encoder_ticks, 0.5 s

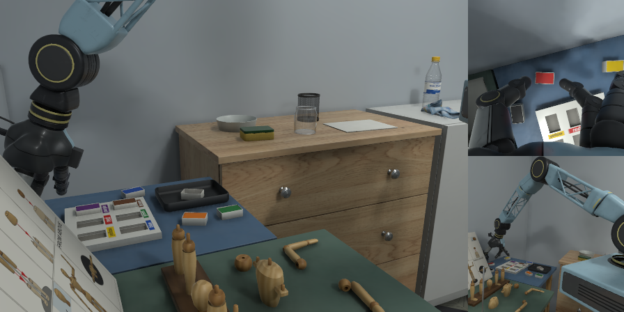R joints -5 56 1 79 0 20 85, 961 96 68, 40 5 -91, 17 -98 2, 55, tips 0 -41 176, 30 124 157, 0 37 178, -30 124 157. Torso joints 481. Base. Camera 540 679 349, 9 -96 -28, -100 -9 -1
1986,2690,2056,2948,2051,2281,3019,55,0,-41,176,30,124,157,0,37,178,-30,124,157,481,0,0,2048

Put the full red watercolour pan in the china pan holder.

1981,2732,2052,2924,2056,2263,3018,53,0,-39,176,30,123,158,0,37,178,-30,123,158,481,0,0,2048
